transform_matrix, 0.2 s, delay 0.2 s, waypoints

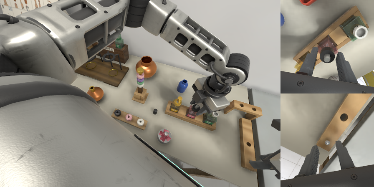R 349 -265 60, 0 0 -100, 86 -51 0, 35. L 392 -15 90, 0 0 -100, -63 -78 0, 38. Base. Head 37 57. Camera 96 42 503, 43 33 -84, 60 -80 0
right matrix: 0.506 0.862 0.001 0.349 0.862 -0.506 0.000 -0.265 0.000 0.001 -1.000 0.060; gripper: 0.035
left matrix: 0.780 -0.625 0.002 0.392 -0.625 -0.780 0.003 -0.015 0.000 -0.004 -1.000 0.090; gripper: 0.038
base: 0.000 0.000 0.000
head: 0.645 0.996

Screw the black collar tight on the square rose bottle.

right matrix: 0.506 0.862 -0.001 0.349 0.862 -0.506 0.000 -0.265 0.000 -0.001 -1.000 0.060
left matrix: 0.983 0.184 0.005 0.391 0.184 -0.983 0.002 -0.015 0.005 -0.001 -1.000 0.090
head: 0.630 0.997
